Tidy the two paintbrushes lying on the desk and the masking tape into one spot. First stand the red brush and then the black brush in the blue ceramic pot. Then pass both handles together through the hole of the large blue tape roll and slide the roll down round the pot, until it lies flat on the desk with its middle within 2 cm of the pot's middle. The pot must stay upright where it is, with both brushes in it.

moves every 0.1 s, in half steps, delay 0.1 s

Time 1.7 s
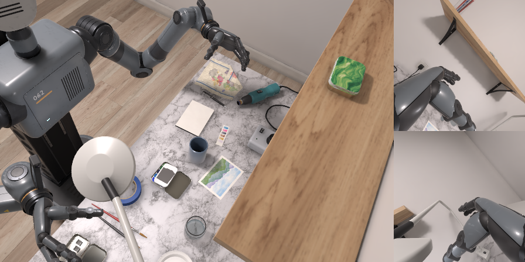C557 R458669292598509481484471406096t517487622i529606624m506607625r482607621e331687307 L541673429488505401401503512096t517513622i529394624m506393625r482393621e465743485

hold
Lm500502500
Lm500519499r501511502
Lm500544486r504542495
Li500501500m500554464r505563468
Lm500540458r503550450
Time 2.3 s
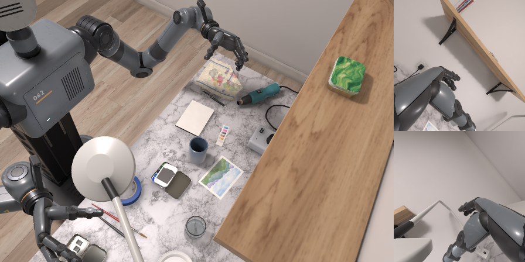C557 R459669292598509481484471406096t517487622i529606624m506607625r482607621e331687307 L541673429488505401401503512085t517513622i529394624m506428617r485424620e465743485

Lm500517470r501522458
hold
Lm500501494r500501493
Li500501501m500500496r500499495
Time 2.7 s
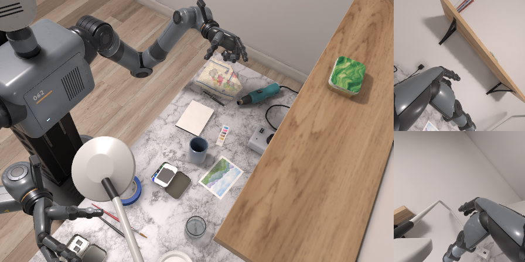C557 R459669292598509481484471406096t517487622i529606624m506607625r482607621e331687307 L541673429488505401401503512071t517513622i529395624m506456579r487460571e465743485

L501500490502502499500t500494502i499511502m500500497r500499496
L499502473505504495500t500489502i498516500
L500506452510508492500t500488501i499513498
L499508434515512490500t500489499i499510492
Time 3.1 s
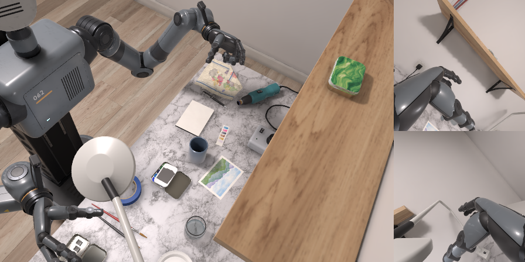C557 R458669292598509481484471406096t517487622i529606624m506607625r482607621e331687307 L541673424486508401401505514056t517505624i528409625m506456575r487460567e466743485

L497508417520516487500t500490494i499511486
L492510403523518483500t500488486i499511487
L488514397524520481500t500489485i499510492
L481516398522520479500t500490490i499510498
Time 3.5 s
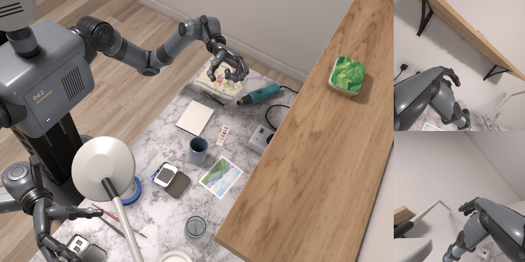C557 R458669292598509481484471406096t517487622i529606624m506607625r482607621e331687307 L539676405475526407405512529033t517489614i527424610m506456575r487460567e474739484

L475518400522520479500t500490496i499511500
L468520401522522479500t500490499i499505500
L462524401521524476500t500490500i499505500
L457526406521524476500t500492500e532480463
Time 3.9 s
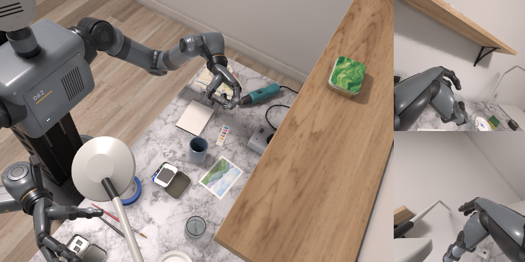C557 R458669292598509481484471406096t517487622i529606624m506607625r482607621e331687307 L533681383466546418414521547015t517477608i526434609m506456575r487460567e483733479

L451528411519524476500t500502499i499505498m500500499r500500499
L446530413517526474500t500504500i500501500r500500499
L441534418516526471500t500499500r500501500
L435536423516526471500t500497500r500500501
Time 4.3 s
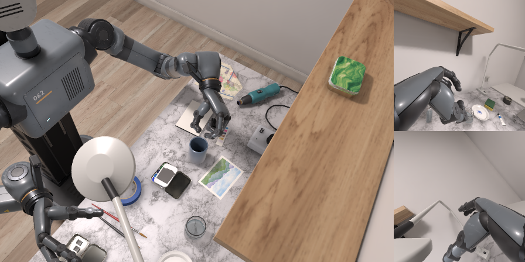C557 R458669292598509481484471406096t517487622i529606624m506607625r482607621e331687307 L521689364462564433431528566012t517475608i525438609m506456574r487460566e490728471

L430540428514526471500t500496500m500500501
L429542434512528470500t501496498i500505497m500500499r500499499
L428544437513528468500t500498500i500500499m500500501r500500499
L425548441511530466500i500499500r500501500
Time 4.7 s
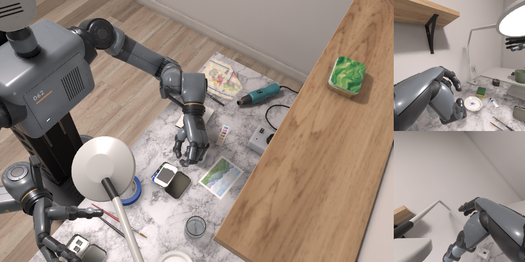C557 R458669292598509481484471406096t517487622i529606624m506607625r482607621e331687307 L506698348466579449454533582006t518470607i525440608m506456574r487459566e493725464

L423552449509530465500m500500501r500500501
L423556455508530463500
L421558461506532462500
L422560465506532462500
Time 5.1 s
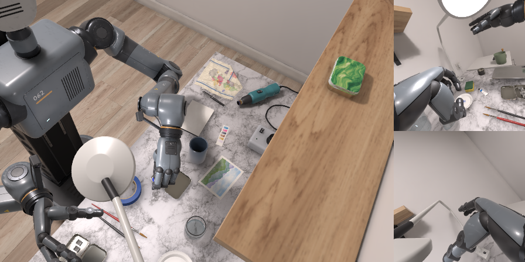C557 R458669292598509481484471406096t517487622i529606624m506607625r482607621e331687307 L489711338480590462485536592007t517470608i525438608m506456575r487460567e494724456

L423566471504532460500
L424570476503534455500
L427570481503534455500
L434568485502532459500
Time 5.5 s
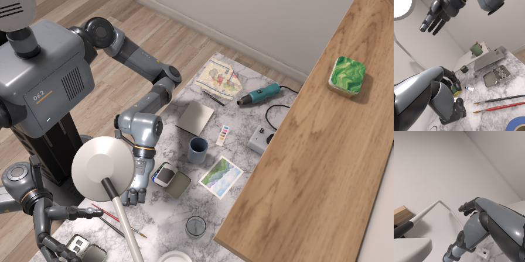C557 R458669292598509481484471406096t517487622i529606624m506607625r482607621e331687307 L472726332501595468521531593007t517470608i525438608m506456575r487460567e494724451

L444562492503528464500
L455552497502524469500
L469536498500518477500
L480526499500512485500
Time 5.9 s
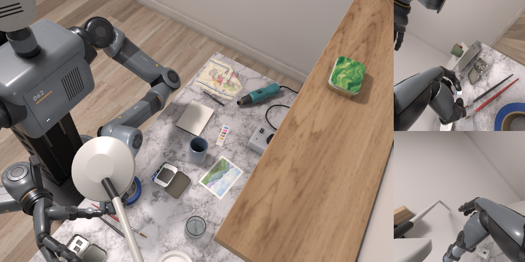C557 R458669292598509481484471406096t517487622i529606624m506607625r482607621e331687307 L461739330520592467546521586007t517470608i525438608m506456575r487460567e493724447

L490514499500506492500
L496506501
hold
L500500500
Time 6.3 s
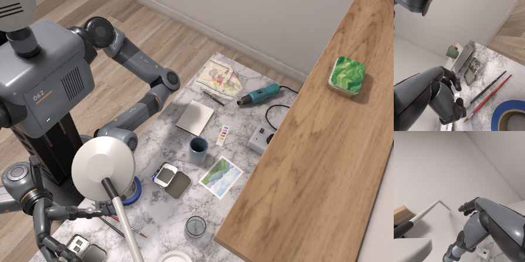C557 R458669292598509481484471406096t517487622i529606624m506607625r482607621e331687307 L460742330524591466551518584007t517470608i525438608m506456575r487460567e493725446

hold
L500506500503500503500
L502516499506500508500
L503528497507500514500
L502540499509500519500
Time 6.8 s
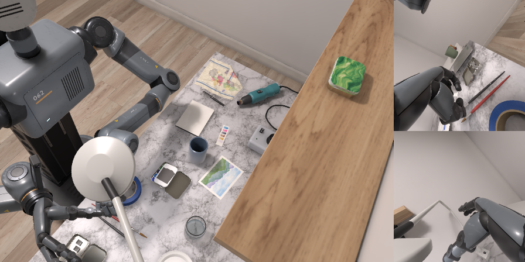C557 R458669292598509481484471406096t517487622i529606624m506607625r482607621e331687307 L460743330521593468550517585007t517470608i525438608m506456575r487460567e492725446

L504550499513500522500
L505552497513502522500
L503548497510502517500
L502540499506500510500
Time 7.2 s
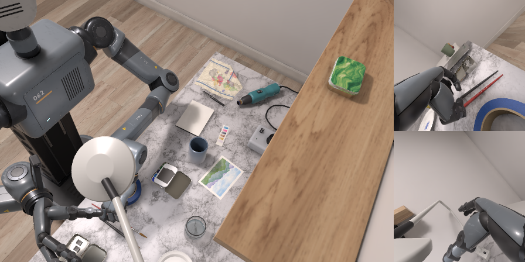C557 R458669292598509481484471406096t517487622i529606624m506607625r482607621e331687307 L460754330506597477548518586007t517470608i525438608m506456575r487460567e491726446

L500526500
hold
hold
hold
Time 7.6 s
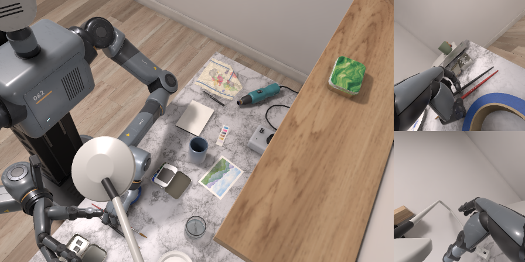C557 R458669292598509481484471406096t517487622i529606624m506607625r482607621e331687307 L460760329502598479547517586007t517470608i525438608m506456575r487460567e490727446

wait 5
L500502500
L501508498
L499510498
L499510498
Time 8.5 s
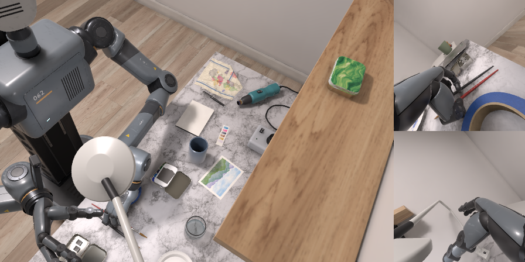C557 R458669292598509481484471406096t517487622i529606624m506607625r482607621e331687307 L460761329502598479547517586007t517470608i525438608m506456575r487460567e490728446

L499510498
L500510500
L500510500
L500512500
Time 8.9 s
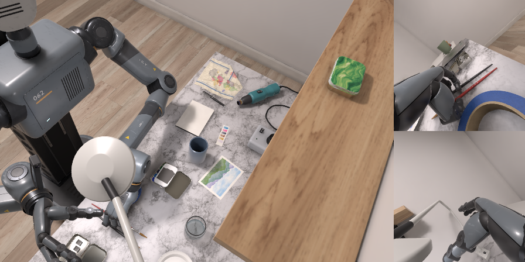C557 R458669292598509481484471406096t517487622i529606624m506607625r482607621e331687307 L460763329502598479547517586007t517470608i525438608m506456575r487460567e490728446

L500512500
L500510500t500501500
L500500500
hold
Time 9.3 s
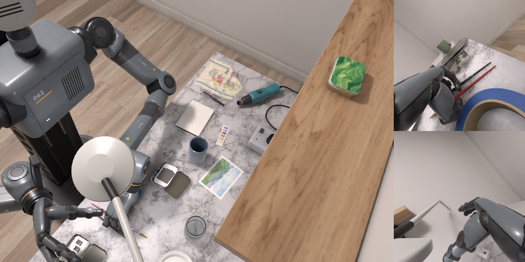C557 R458669292598509481484471406096t517487622i529606624m506607625r482607621e331687307 L460765329502598479547517586006t517469607i525438608m506456575r487460567e489729446

hold
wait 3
Lt500497501i500503501
L499500502t500495500i500504500
Li500505500
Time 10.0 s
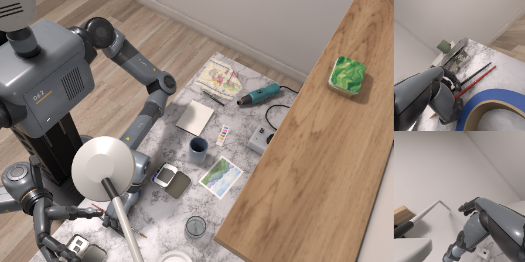C557 R458669292598509481484471406096t517487622i529606624m506607625r482607621e331687307 L460764329502598479547517586006t517470607i525438609m506456575r487460567e489729446

L500500500t500497500i500505500
Lt500498500i500505500
Lt500498500i500505500
Lt500497500i500505500
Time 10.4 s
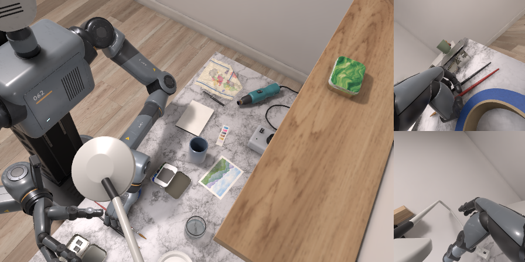C557 R458669292598509481484471406096t517487622i529606624m506607625r482607621e331687307 L460764329502598479547517586000t517465608i525445609m506456575r487460567e489729446

Lt500501500i500501500
Lt501498498i500502498m500500499r500500499
Lt501495497i500504496m500500497r500500497
Lt501494497i500505496
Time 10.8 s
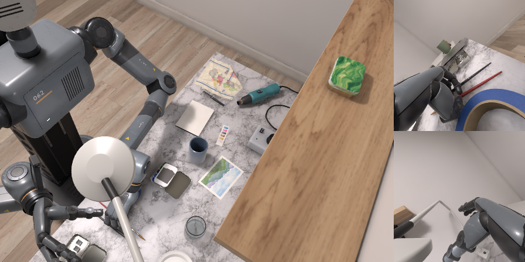C557 R458669292598509481484471406096t517487622i529606624m506607625r482607621e331687307 L460764329502598479547517586000t517465608i524447609m506456575r487459567e489729446

L500496500m500500497r500500497
L500490500t501493497m500500497r500500497
L500484500m500500497r500500497
L500480500m500500497r500500497
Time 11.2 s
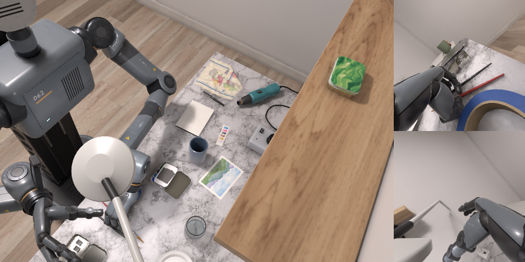C557 R458669292598509481484471406096t517487622i529606624m506607625r482607621e331687307 L460763329502598479547517586000t517465607i525447609m506456571r487459563e489729446

L500478500
L500478500i500506497m500500497r500500497
L500486500
Lm500500497r500499498
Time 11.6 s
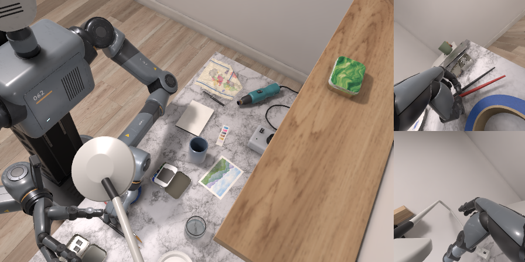C557 R458669292598509481484471406096t517487622i529606624m506607625r482607621e331687307 L460759329502598479547517586000t516464607i525446609m506456568r487459560e490727445

hold
Lm500499498r500499499
L501496502501498502500
L503480503501496504500
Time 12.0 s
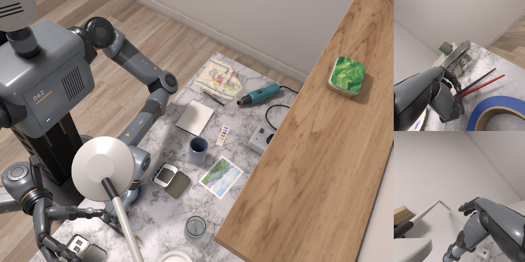C557 R458669292598509481484471406096t517487622i529606624m506607625r482607621e331687307 L460758329502598479547517586000t516464607i525446609m506455565r487458558e491727445

L511466507500494506500m500500499r500499499
L526456513500488516500
L540452521499480527500
L554446531499474535500
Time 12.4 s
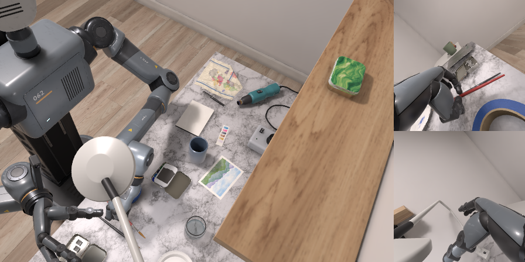C557 R458669292598509481484471406096t517487622i529606624m506607625r482607621e331687307 L462752330496598480541520589000t516464607i525446609m506455563r486457556e492726447

L563440535499470541500
L568436539501468544500
L571436544503468544500
L571438546503468544500
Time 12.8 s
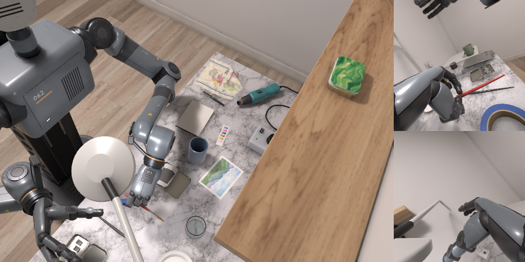C557 R459669292598509481484471406096t517487622i529606624m506607625r482607621e331687307 L475739338473593476512528595000t516464607i525446609m506455563r486457556e493725458

L571442546503468542500
L572444548503468542500
L573446552503468542500
L573450554503466542500
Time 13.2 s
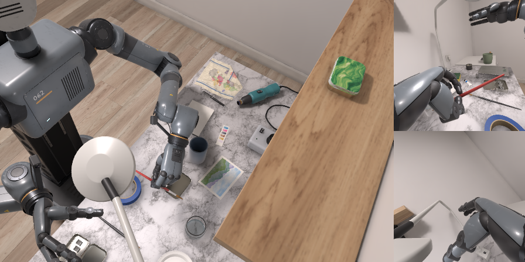C557 R458669292598509481484471406096t517487622i529606624m506607625r482607621e331687307 L490725348450581468479525595000t516464607i525446609m506455563r486457556e493724469

L570454558503466542500
L569456561505464543500
L568460565505460543500t503494498
L566466571505458543500
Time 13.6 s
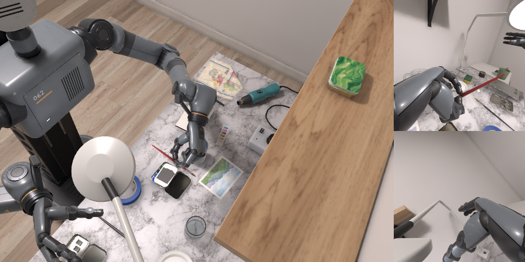C557 R459669292598509481484471406096t517487622i529606624m506607625r482607621e331687307 L506714360437563454448510585000t516464607i525446609m506455563r486457556e492723480

L561470574507456543500
L549476573506456541500
L540484568505458536500
L529494555503464530500
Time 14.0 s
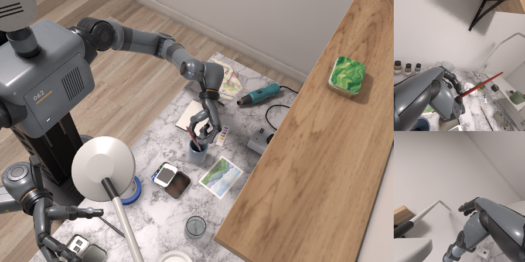C557 R459669292598509481484471406096t517487622i529606624m506607625r482607621e331687307 L520706376439545435423485562000t517464608i525447609m506455563r486457556e486720493

L518502540502470523500
L508512517502482515500
L501516496502492507500
L499514489501496502500
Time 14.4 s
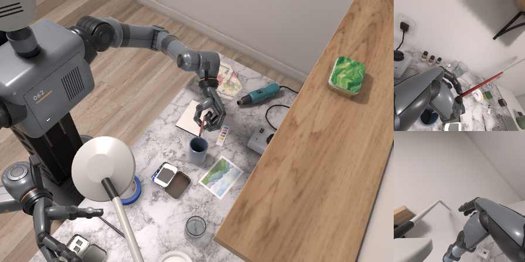C557 R458669292598509481484471406096t517487622i529606624m506607625r482607621e331687307 L524706384448536423415469543000t517464608i525447609m506455563r486457556e481720501

L500506494
hold
hold
hold
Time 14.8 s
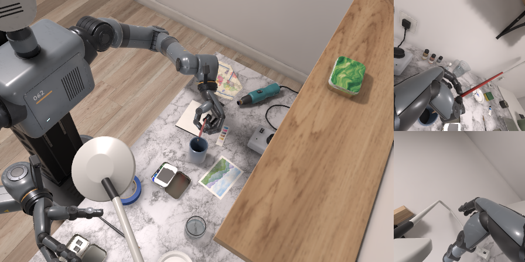C557 R458669292598509481484471406096t517487622i529606624m506607625r482607621e331687307 L524708383449536422415468541000t517464608i525447609m506455563r486457556e481720501

L500502500
L498512499500502494500
L498524501499502489500
L497538503501502490500
L499550504503502490500
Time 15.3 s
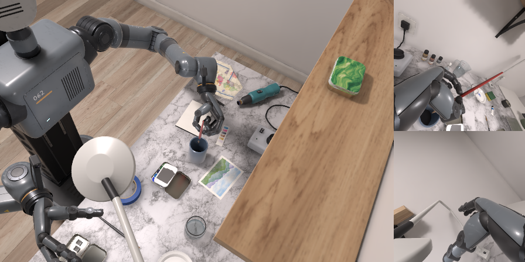C557 R458669292598509481484471406096t517487622i529606624m506607625r482607621e331687307 L524712383450538422414473542000t517464608i525447609m506455563r486457556e480721501

L500556506506502493500
L502558507507500496500
L502560509509498498500
L502556509509498498500
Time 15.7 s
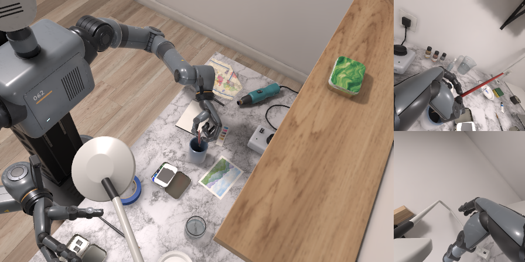C557 R459669292598509481484471406096t517487622i529606624m506607625r482607621e331687307 L524725384451544425413475542000t517464608i525447609m506455563r486457556e476724503

L502546507
L501534504504500499500t501495497i499505497
L501518502t501498499i500502499
Lt500501500i500499500
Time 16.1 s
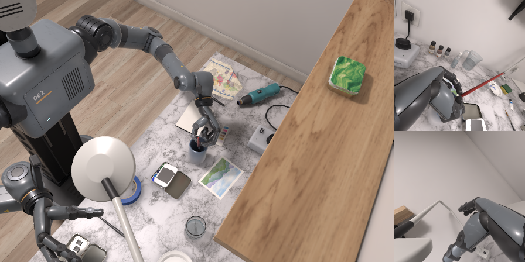C557 R459669292598509481484471406096t517487622i529606624m506607625r482607621e331687307 L525734386452547426412474540000t517465608i525447609m506455563r486457556e474725504

Lt500502500i500498500
Lt500503500i500497500
Lt500506500i501493500m500501504r500501503
Lt500507500i501491500m500500506r500502506
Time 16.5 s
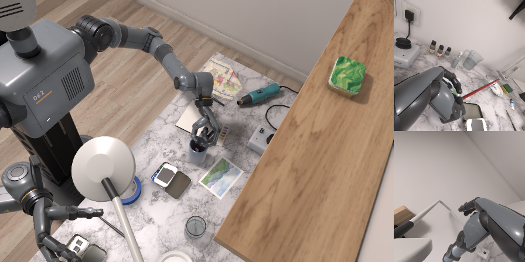C557 R458669292598509481484471406096t517487622i529606624m506607625r482607621e331687307 L525734386452547426412474540001t517467608i525444609m506455563r486457556e474725504

Lt500504500m500500506r500503507
Lm500500506r500501506
Lm500501505r500500504
Lm500501504
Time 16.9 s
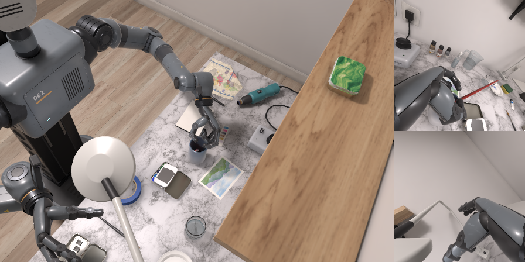C557 R458669292598509481484471406096t517487622i529606624m506607625r482607621e331687307 L525734386452547426412474540010t517472608i526436609m506456572r487460564e474725504

Lr500500502
Lr500500501
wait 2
L506494516
L512486532
